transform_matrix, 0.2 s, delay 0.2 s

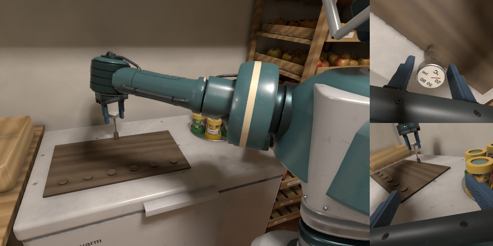R 325 246 112, 8 99 -11, 100 -8 0, 108. L 269 714 109, 0 0 -100, -90 43 0, 54. Base. Camera -413 219 506, 85 25 -45, 31 -95 5
right matrix: 0.004 0.997 0.076 0.325 0.106 -0.076 0.992 0.246 0.994 0.004 -0.106 0.112; gripper: 0.108
left matrix: -0.427 -0.904 0.001 0.269 -0.904 0.427 -0.001 0.714 0.000 -0.002 -1.000 0.109; gripper: 0.054
base: 0.000 0.000 0.000

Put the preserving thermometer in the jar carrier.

left matrix: -0.427 -0.904 0.002 0.269 -0.904 0.427 -0.001 0.714 0.000 -0.002 -1.000 0.108; gripper: 0.014
